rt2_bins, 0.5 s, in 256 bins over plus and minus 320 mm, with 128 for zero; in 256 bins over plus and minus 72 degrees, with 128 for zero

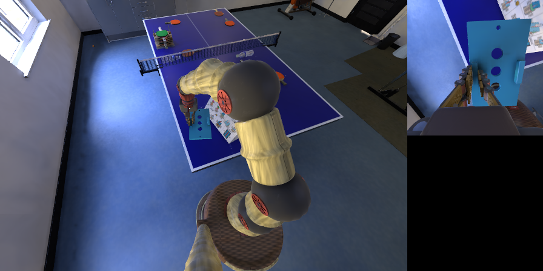R 545 244 340, 0 0 -100, 0 -100 0, 13. Base. Head -3 60. Camera 43 191 1038, 49 -3 -87, -5 -100 0

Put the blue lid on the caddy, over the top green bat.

0 128 128 128 128 128 128 255 120 177 114 128 128
